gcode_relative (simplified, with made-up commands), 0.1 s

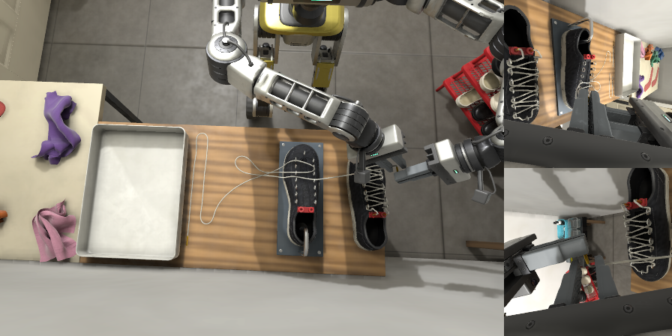R 529 188 1130, 24 71 -67, 19 -71 -68, 20. L 558 199 1137, 24 -71 -66, -24 -71 67, 3. Base. Camera 687 -129 1866, -18 -2 -98, -5 100 -1

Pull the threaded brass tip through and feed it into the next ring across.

T1 G91 G1 X0.0 Y0.3 Z-0.4
T2 G91 G1 X0.0 Y0.0 Z0.0 A0.0 B0.0 C0.0 S0.0
